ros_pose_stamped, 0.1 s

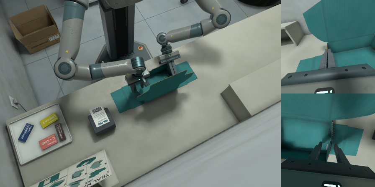R 530 -139 893, 5 0 -100, 0 -100 0, 52. L 581 100 907, 92 -6 -39, -6 -100 0, 2. Base. Camera 971 -382 2084, -31 19 -93, 42 91 5
right_pose: {position: {x: 0.5304, y: -0.1386, z: 0.8934}, orientation: {x: -1.000, y: 0.000, z: -0.026, w: 0.000}}
right_gripper: {position: 0.0524}
left_pose: {position: {x: 0.5808, y: 0.1003, z: 0.9067}, orientation: {x: 0.833, y: -0.024, z: 0.552, w: 0.018}}
left_gripper: {position: 0.0021}
base: {forward: 0.0000, left: 0.0000, turn_left: 0.000}

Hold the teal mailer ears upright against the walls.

right_pose: {position: {x: 0.5432, y: -0.1397, z: 0.8861}, orientation: {x: -0.993, y: -0.005, z: -0.121, w: 0.000}}
left_pose: {position: {x: 0.5804, y: 0.1013, z: 0.9025}, orientation: {x: 0.832, y: -0.025, z: 0.554, w: 0.014}}
left_gripper: {position: 0.0000}
base: {forward: -0.0001, left: 0.0000, turn_left: 0.000}
